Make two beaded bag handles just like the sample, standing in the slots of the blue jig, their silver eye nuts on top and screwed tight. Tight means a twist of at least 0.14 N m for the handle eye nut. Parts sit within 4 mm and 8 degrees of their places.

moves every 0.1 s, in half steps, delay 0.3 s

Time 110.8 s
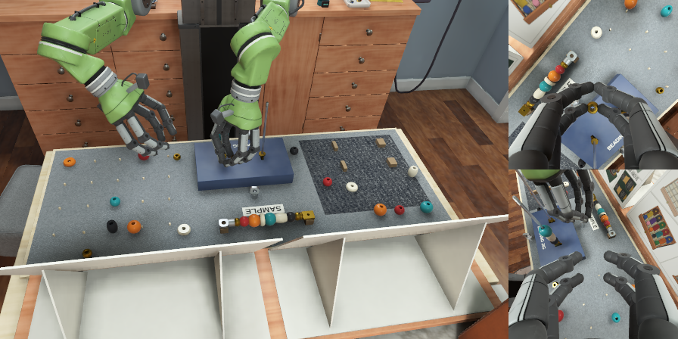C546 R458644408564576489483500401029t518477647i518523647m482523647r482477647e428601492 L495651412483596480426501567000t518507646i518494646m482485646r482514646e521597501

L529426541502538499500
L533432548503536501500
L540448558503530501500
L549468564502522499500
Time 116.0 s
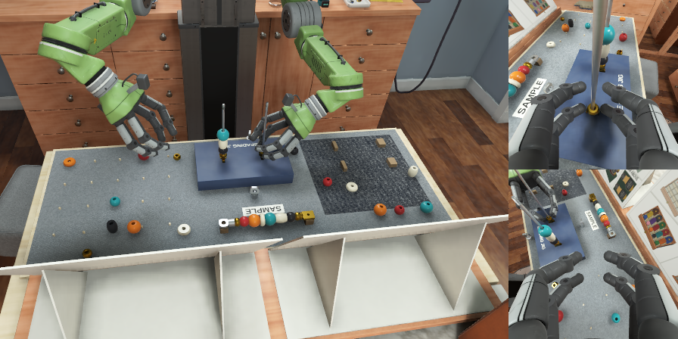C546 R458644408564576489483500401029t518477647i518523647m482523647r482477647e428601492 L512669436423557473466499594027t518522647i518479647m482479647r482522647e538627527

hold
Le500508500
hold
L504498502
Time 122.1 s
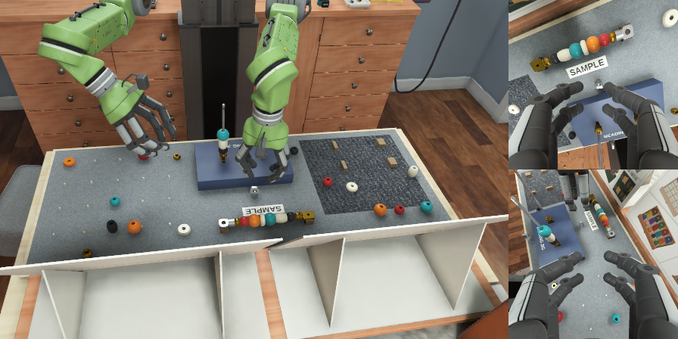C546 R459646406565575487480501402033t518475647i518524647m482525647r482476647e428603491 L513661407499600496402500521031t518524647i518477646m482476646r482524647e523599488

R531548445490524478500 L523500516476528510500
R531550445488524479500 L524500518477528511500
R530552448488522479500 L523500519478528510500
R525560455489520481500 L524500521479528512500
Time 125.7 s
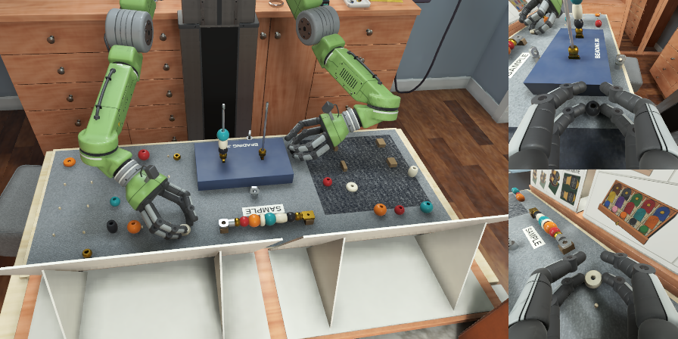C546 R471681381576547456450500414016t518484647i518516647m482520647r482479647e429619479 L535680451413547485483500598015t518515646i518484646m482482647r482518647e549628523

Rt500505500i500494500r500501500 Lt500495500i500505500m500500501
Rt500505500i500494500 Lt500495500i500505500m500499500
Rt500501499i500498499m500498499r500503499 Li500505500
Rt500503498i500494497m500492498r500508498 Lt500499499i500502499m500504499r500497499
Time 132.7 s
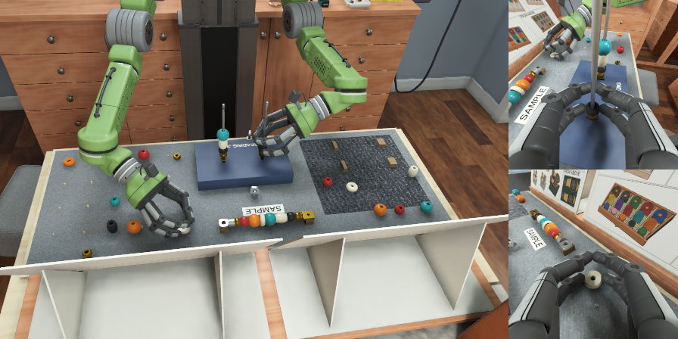C546 R471676382576547456450500413000t518493646i518506646m482519647r482479646e429619482 L512666436417547470466500594000t518507646i518493646m482482646r482517646e539628528

R526418557499476498500 Lt500508500
R528420560501474497500 Lm500498500r500502500
R528420560502474499500 L504500502
R528418560502474499500 L521496509
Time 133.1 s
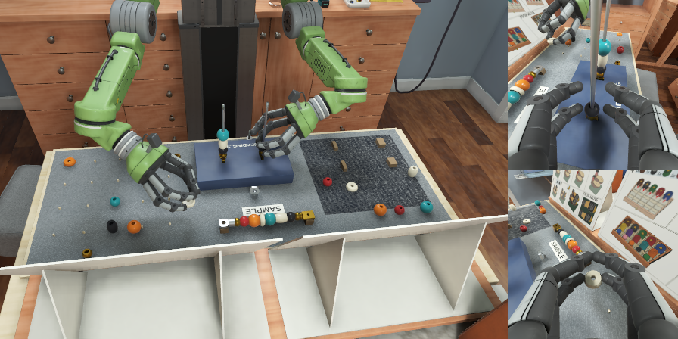C546 R475660391581547465461499408000t518493646i518506646m482519647r482480646e430616489 L512666437417547470466500594034t518526646i518475646m482475646r482525646e539627528

R528420560501474497500 L542492517t500499500
R529420562499472498500 L560490520499498498500i500501500
R530422564500472500500 L571492519501496497500
R530426564502474499500 L585492511502492492500
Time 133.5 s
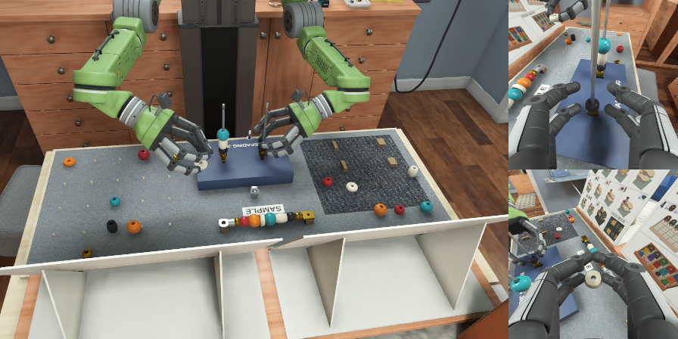C546 R481643404586547480477500403000t518493646i518506646m482519647r482480646e431612494 L517665438417547470465500594037t518526647i518474646m482475646r482525646e540627529

R531436565502478499500 L597494499505486488500
R534456570502482499500 L601494495507482484500
R534476575502486499500 L603494494507482484500
R531494570 L602494496508482486500
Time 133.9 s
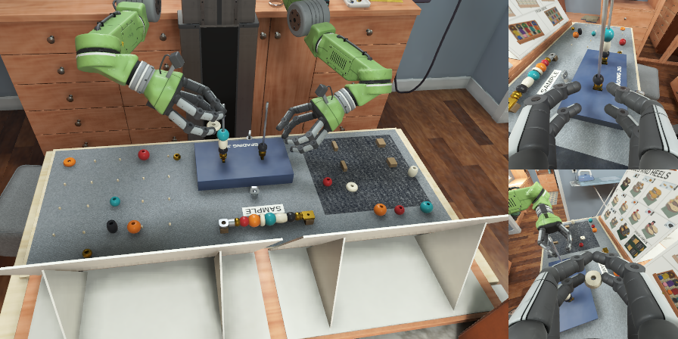C546 R487628417588547494494500400000t518493646i518506646m482519647r482480646e433606498 L535664440422551465460500591035t518526647i518475646m482475646r482525646e544625528

R525506559 L602494496510482485500
R515508538 L604494495509482483500
L602494492509482483500
L599496491510482485500
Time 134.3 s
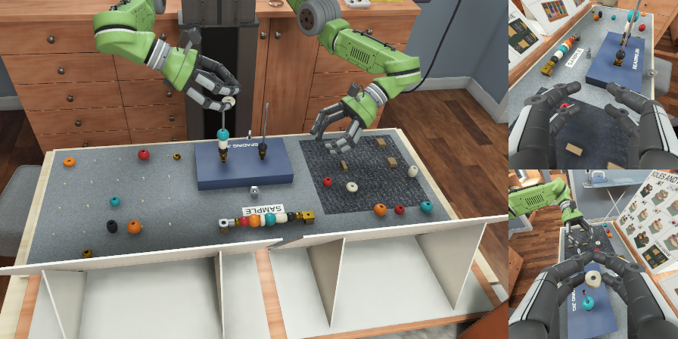C546 R494626431588547499499500400000t518493646i518506646m482519647r482480646e435607508 L557663439432561459448499585035t518526647i518475646m482475646r482525646e551622525

L601494490510482485500
L602494492510482485500
L603494494511482487500
L601496495511480487500
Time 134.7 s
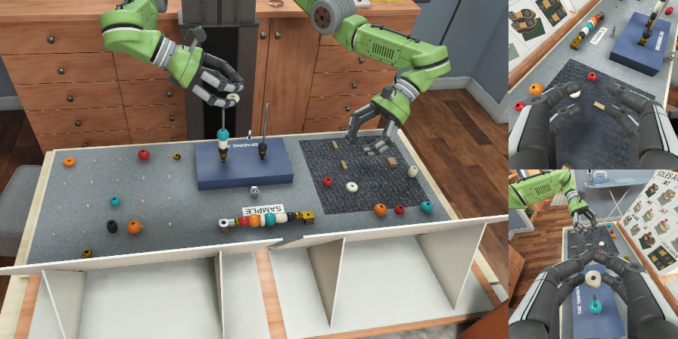C546 R495626433588547500500500400000t518493646i518506646m482519647r482480646e435607509 L579663437444570456438500578035t518526647i518475646m482475646r482525646e561617520

L598500494511480487500
L591512493509484488500
L579526493509486488500
L546544496507490492500
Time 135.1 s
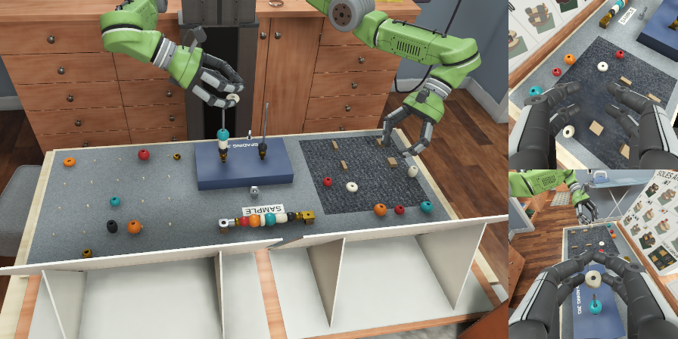C546 R495626433588547500500500400000t518493646i518506646m482519647r482480646e435607509 L602663435456578455428499569035t518526647i518475646m482475646r482525646e571611515

L515550498
L498534501
hold
hold
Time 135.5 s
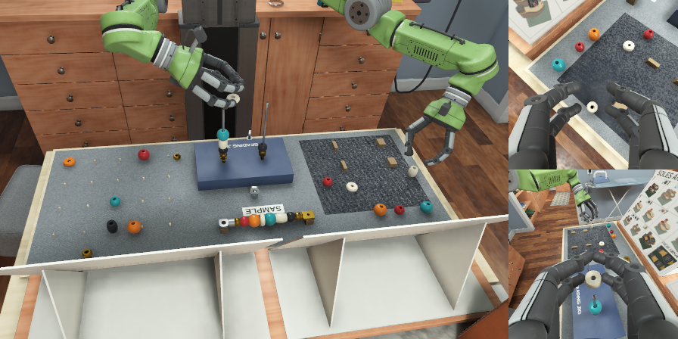C546 R495626433588547500500501400000t518493646i518506646m482519647r482480646e435607509 L613672434462582457424499564035t518526647i518475646m482475646r482525646e578609511

hold
L498500501
hold
hold
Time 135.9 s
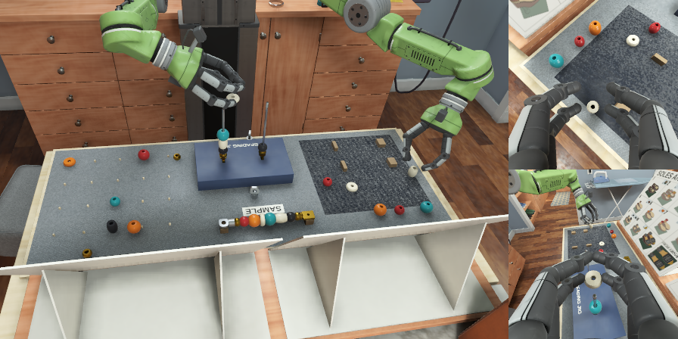C546 R495626433588547500500501400000t518493646i518506646m482519647r482480646e435607509 L613673434463582456423500564035t518526647i518475646m482475646r482525646e578610511

R497500502
hold
hold
hold
hold
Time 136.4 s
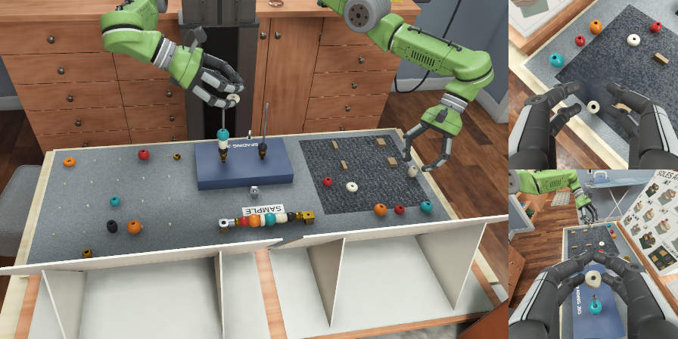C546 R495626433588547500500501400000t518493646i518506646m482519647r482480646e435607509 L613673434463582456423500564035t518526647i518475646m482475646r482525646e578610511

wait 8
R482502501497500499500e496508498 L496510500t500496500i500503500m500503500r500497500e501496497
R469506502e496506498 L495526499t500495500i500504500m500504500r500496500e501508497
R470512501e495500499 L493532500t500495500i500504500m500504500r500496500e502512496
R481516499 L497530502t500495500i500504500m500504500r500496500
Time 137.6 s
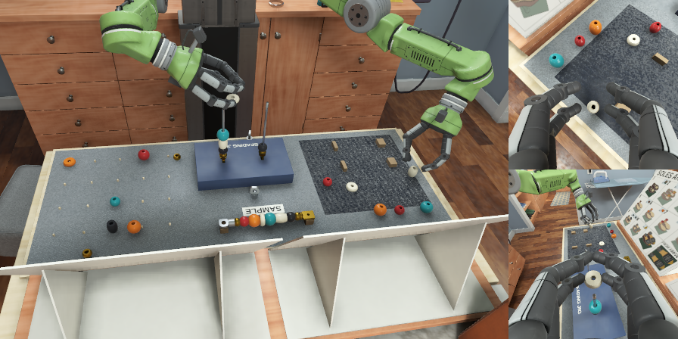C546 R494627433588547500500500400000t518493646i518506646m482519647r482480646e434608509 L613674434463582456423500564033t518525647i518475646m482475646r482525646e578610511

R491522501 L498516501t500495500i500504500m500504500r500496500
R497532502 L499506503t500495500i500504500m500504500r500496500
R498550504 Lt500495500i500504500m500504500r500496500
R498566504 Lt500495500i500504500m500504500r500496500
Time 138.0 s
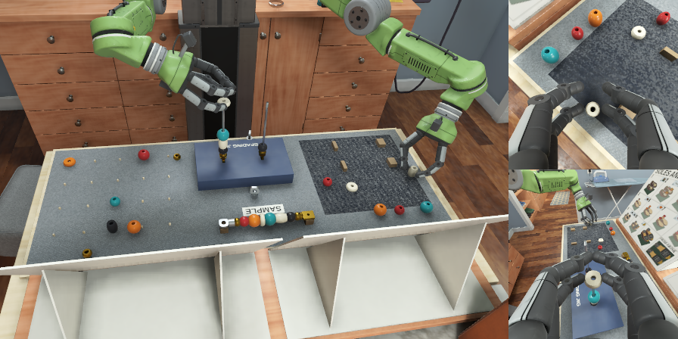C546 R490630432588547500500499400000t518493646i518506646m482519647r482480646e433609510 L613681434463582456423499564022t518518647i518480646m482480646r482520646e579612510

R497570502 Lt500495500i500504500m500499500r500501500
R497560502 Lt500495500i500504500m500499500r500501500
R497536502500500500500 Lt500495500i500504500
R498512501 Lt500495500i500504500
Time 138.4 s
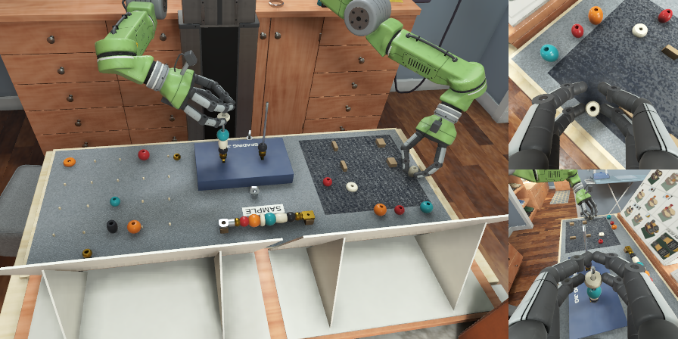C546 R490643433588547500500500400000t518493646i518506646m482519647r482480646e433613510 L613681434463582456423500564011t518512647i518485646m482482647r482518647e578612510

Lt500495500i500504500
Lt500497500i500505500
Li500505500
Li500505500
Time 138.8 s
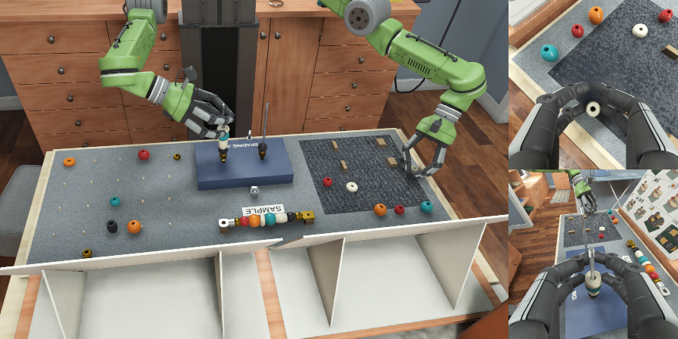C546 R490648432588547500500500400000t518493646i518506646m482519647r482480646e433615510 L613681434463582456423500564000t518505647i518489646m482481647r482519647e578612510

Lt500498499i500502499m500502499r500498499
Lt500495498i500505497m500506498r500494498
Lt500499499i500504499m500505500r500495500
Lt500499499i500503499m500501500r500499500
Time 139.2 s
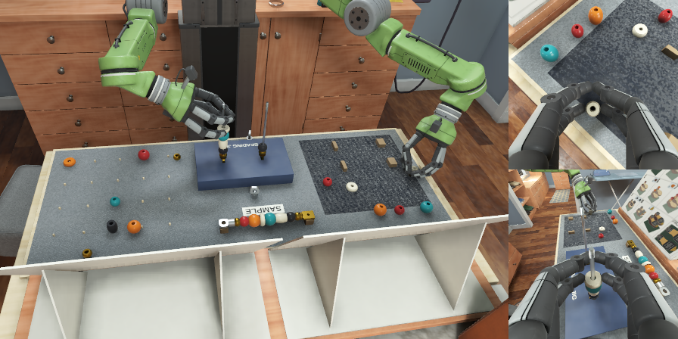C546 R490648432588547500500500400000t518493646i518506646m482519647r482480646e433615510 L613681434463582456423500564000t518505647i518492647m482481647r482519646e578612510

L497496502t500497499i500506498m500504499r500496499
Lt500496498m500504498
Lt500495498
L497496502
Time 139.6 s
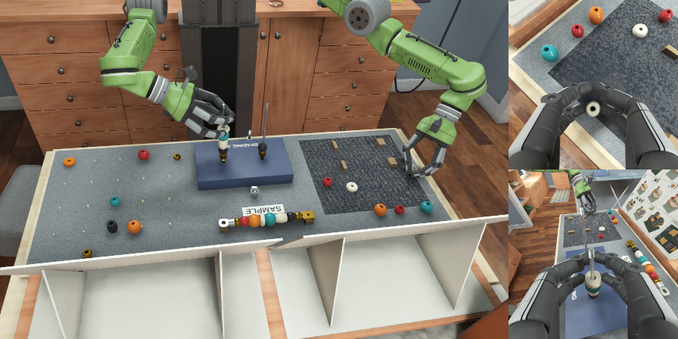C546 R490648432588547500500500400000t518493646i518506646m482519647r482480646e433615510 L613681434463582456423500564000t518505647i518492647m482482647r482518647e578612510

hold
hold
hold
hold
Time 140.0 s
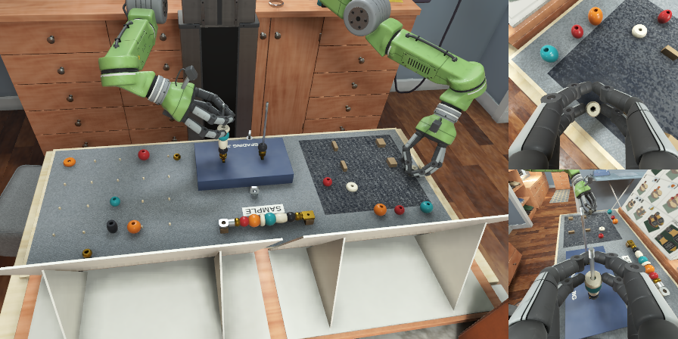C546 R490648432588547500500500400000t518493646i518506646m482519647r482480646e433615510 L613680434463582456423500564000t518505647i518492647m482483646r482517647e578612511

Lt500497499
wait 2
Re501488497 L497494502t500497498e501486497
Rt500499499i500500499m500496498r500504499 L497472502i500505498
Rt500490501i500510501m500502500r500498500 L489446502
Rt500482501i500520501m500508500r500493500 L463434503500506500500
Rt500481501i500521501m500509500r500492500 L435432503500512500500
Rr500493500 L414436504500516500500i500504498
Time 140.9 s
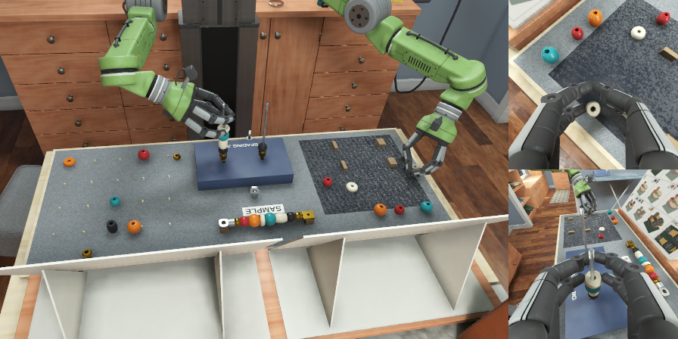C546 R490648432588547500500500400000t518492646i518507646m482520647r482479646e433613510 L612677434463582456423500564000t518505646i518492647m482483646r482517647e577610511

L404438505500518500500
L401440504499520503500t500497499
L403442503499520503500
L404442505501520502500
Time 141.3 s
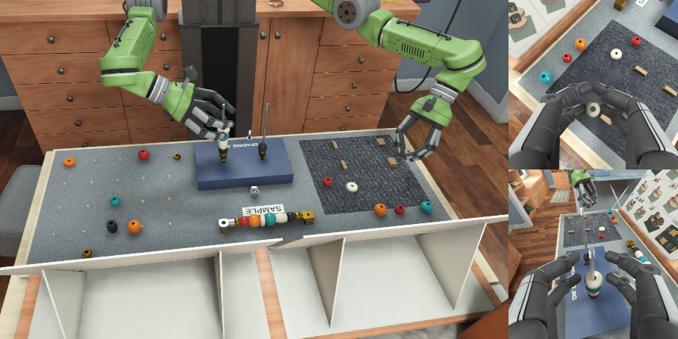C546 R490648432588547500500500400039t518472647i518527647m482528647r482472646e433613510 L598663434461582459429501570000t518505646i518492647m482483646r482517647e566610515

R495498503 L402442506502520503500e462488506
R471494503 L401440504502520503500
R449492500 L401442504501518502500t500498498
R434496485500504504500 L401442504501518502500
